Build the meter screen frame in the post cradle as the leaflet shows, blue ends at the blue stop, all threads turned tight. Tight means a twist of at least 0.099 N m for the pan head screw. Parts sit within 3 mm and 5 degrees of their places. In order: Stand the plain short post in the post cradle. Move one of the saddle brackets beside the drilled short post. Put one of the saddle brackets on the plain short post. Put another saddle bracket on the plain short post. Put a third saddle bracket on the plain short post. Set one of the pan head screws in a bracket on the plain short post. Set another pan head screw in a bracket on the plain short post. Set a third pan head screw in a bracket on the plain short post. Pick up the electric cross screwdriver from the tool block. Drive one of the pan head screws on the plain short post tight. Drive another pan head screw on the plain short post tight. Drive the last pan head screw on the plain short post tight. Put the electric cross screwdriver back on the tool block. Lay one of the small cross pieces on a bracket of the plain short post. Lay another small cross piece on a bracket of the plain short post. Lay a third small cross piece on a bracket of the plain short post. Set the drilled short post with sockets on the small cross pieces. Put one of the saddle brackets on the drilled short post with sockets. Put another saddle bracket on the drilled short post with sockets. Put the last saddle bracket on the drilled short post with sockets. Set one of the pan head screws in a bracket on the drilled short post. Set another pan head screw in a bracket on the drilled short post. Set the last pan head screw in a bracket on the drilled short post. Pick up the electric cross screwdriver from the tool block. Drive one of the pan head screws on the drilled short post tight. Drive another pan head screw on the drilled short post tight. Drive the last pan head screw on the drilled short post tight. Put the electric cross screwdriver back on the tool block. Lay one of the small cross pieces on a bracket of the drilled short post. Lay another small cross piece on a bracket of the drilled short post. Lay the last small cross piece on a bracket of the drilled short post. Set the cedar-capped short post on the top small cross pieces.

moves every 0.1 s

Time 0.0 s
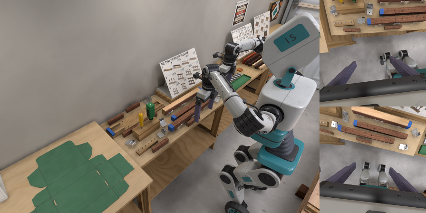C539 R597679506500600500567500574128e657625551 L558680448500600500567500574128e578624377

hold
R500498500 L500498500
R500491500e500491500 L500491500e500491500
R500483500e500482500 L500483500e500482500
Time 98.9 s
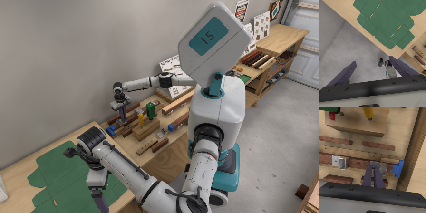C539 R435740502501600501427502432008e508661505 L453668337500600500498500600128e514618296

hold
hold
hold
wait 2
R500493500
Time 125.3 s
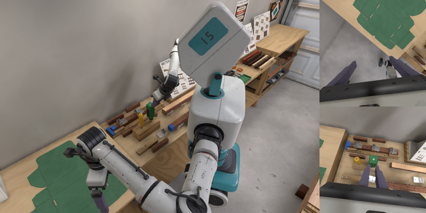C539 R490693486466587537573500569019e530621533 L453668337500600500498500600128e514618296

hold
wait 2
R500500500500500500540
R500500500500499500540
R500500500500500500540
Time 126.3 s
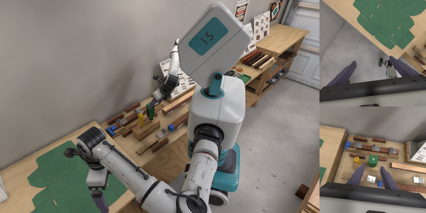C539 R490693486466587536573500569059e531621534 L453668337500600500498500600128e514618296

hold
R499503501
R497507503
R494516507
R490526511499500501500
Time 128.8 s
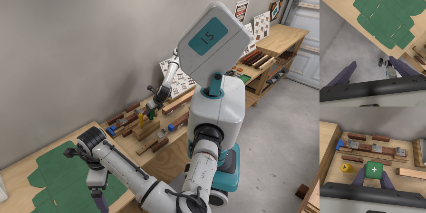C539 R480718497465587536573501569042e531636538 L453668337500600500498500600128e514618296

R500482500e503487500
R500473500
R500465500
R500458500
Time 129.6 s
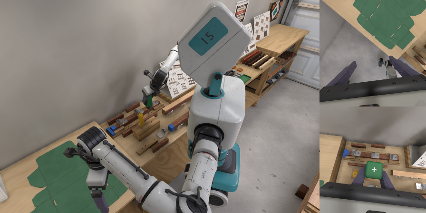C539 R475692498469587537577500564042e534623537 L453668337500600500498500600128e514618296

R451485509500515500500
R446489510500517501500
R445493511501517501500e470500466
R446498510501516501500
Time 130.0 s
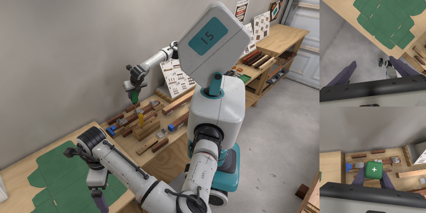C539 R453687503480588544591499542042e521622524 L453668337500600500498500600128e514617296

R451502509501514502500
R461508508502512502500
R472514506502509502500
R484519504502505502500
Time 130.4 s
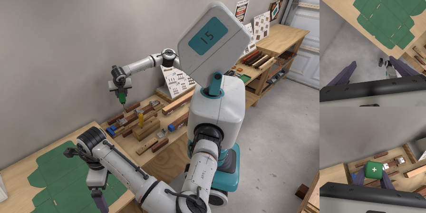C539 R436691506489587548597499524042e510628509 L453668337500600500498500600128e514617296

R493517502501502501500
R498511501
R499505500
R500502500
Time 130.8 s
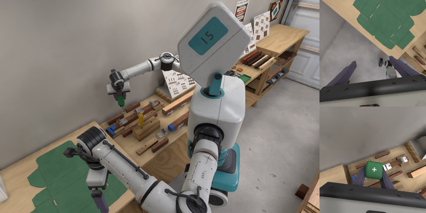C539 R434696507489587549597500523042e509631507 L453668337500600500498500600128e514617296

hold
hold
hold
R500503500
R501508500
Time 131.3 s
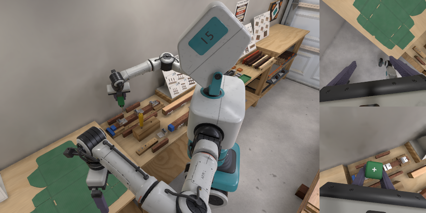C539 R434697507489587549597500523042e508631507 L453668337500600500498500600128e514617296

R501511500
R500512499
R500509499
R500506500
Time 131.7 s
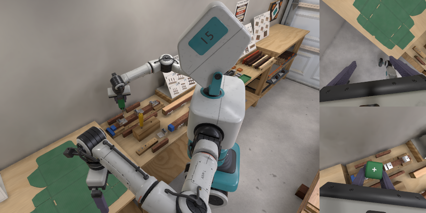C539 R434702506489587549597500523042e508634507 L453668337500600500498500600128e514618296

R500505500
R500505500
R500506500
R500508500
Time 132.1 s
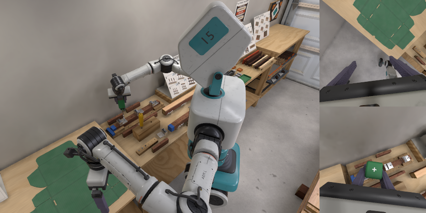C539 R434703506489587549597500523042e508634507 L453668337500600500498500600128e514617296

hold
hold
hold
hold
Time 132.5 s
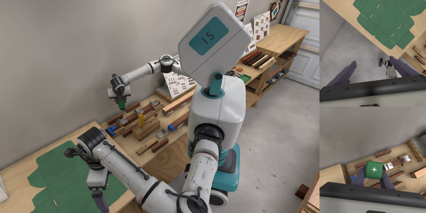C539 R434704506489587549597500523042e508635507 L453668337500600500498500600128e514618296

hold
R500507500
R500508500
hold
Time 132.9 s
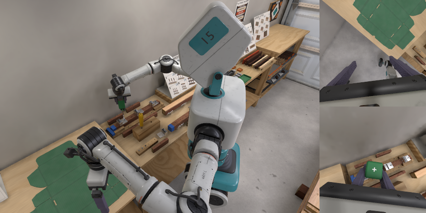C539 R434704506489587549597500523042e508635507 L453668337500600500498500600128e514618296

R500508500
hold
R500508500
R500508500
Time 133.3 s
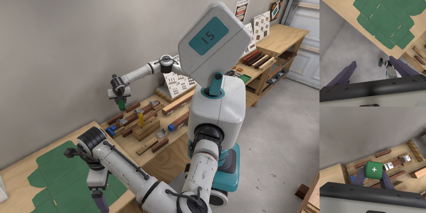C539 R434704506489587549597500523042e508635507 L453668337500600500498500600128e514618296

R500508500
R500508500
R500508500
R500508500
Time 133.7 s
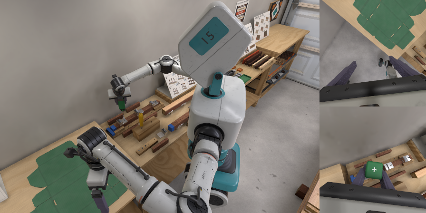C539 R434705506489587549597500523042e508635507 L453668337500600500498500600128e514618296

R500508500
R500508500
R500508500
R500508500
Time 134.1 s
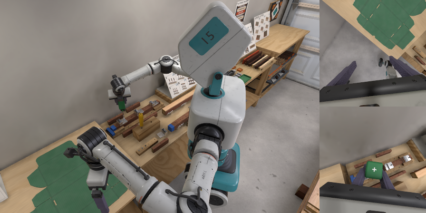C539 R434705506489587549597500523042e508635507 L453668337500600500498500600128e514618296

R500508500
R500509500
hold
hold
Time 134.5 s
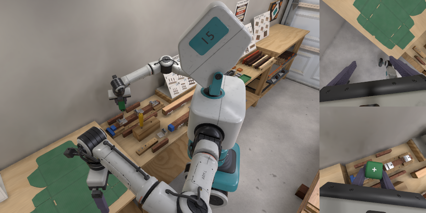C539 R434706506489586549597500523042e508636507 L454668337500600500498500600128e514617296

R500509500
hold
R500509500
hold
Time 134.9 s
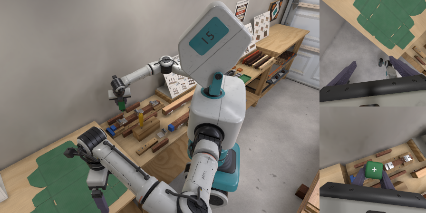C539 R434706506489586549597500523042e508636507 L454668337500600500498500600128e514617296

R500509500
hold
hold
hold
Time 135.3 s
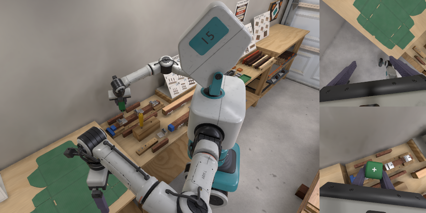C539 R434706506489586549597500523042e508636507 L454668337500600500498500600128e514617296

hold
hold
hold
hold
